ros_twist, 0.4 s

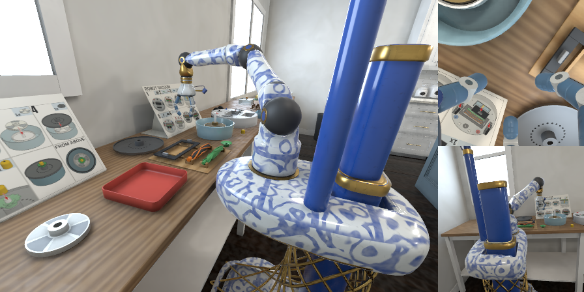R 551 -277 145, 0 0 -100, 0 100 0, 59, tips 0 -37 147, 32 19 147, -32 18 146. Base. Camera 11 597 360, 35 -86 -36, -92 -39 4

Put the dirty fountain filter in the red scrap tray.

twist: {linear: {x: -0.137, y: -0.192, z: 0.062}, angular: {x: 0.00, y: 0.00, z: 0.00}}
gripper: {position: 0.059}
thumb: {thumb_x: 0.000, thumb_y: 0.000, thumb_z: 0.000}
index: {index_x: 0.000, index_y: 0.000, index_z: 0.000}
middle: {middle_x: 0.000, middle_y: 0.000, middle_z: 0.000}
cmd_vel: {linear: {x: 0.000, y: 0.000}, angular: {z: 0.000}}
